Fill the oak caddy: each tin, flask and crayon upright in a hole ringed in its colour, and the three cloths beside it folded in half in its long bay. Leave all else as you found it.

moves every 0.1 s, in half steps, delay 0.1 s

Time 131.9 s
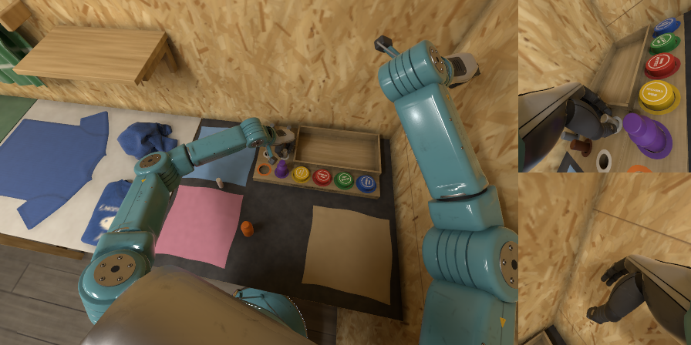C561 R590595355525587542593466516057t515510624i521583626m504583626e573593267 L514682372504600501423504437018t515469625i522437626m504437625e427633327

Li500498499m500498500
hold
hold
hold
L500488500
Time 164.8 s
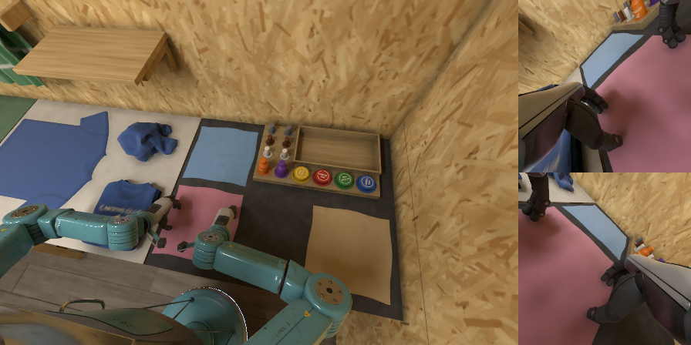C561 R464692307500600502519498598058t515510624i521583625m504583625e527640252 L416692316501600502481502402058t515490624i521417626m504416626e338649297

hold
L500506500502498501500m501500500
hold
Rt501500501 Lt500499500
hold
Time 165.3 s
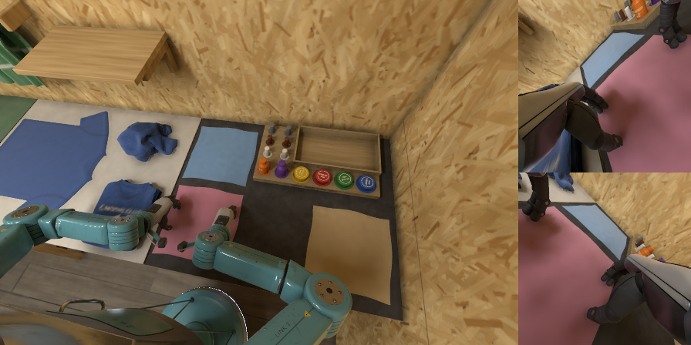C561 R464692307499600502519498598058t514510624i521583625m504583625e527640252 L416692316500600502482502402058t515490624i521417626m504416626e338649297

Rt501507500i500494500m500494500 Lt500494500i500505500m500506500
Rt501512500i500489500m500489500 Lt500488500i500511500m500511500
Ri500488500m500488500 Li500512500m500512500
R502506501t501505500i500498500m500499500 Lt501495500i500502500m500501500
Rt502517497i500492498m500497498 Lt502482497i499507498m500503498
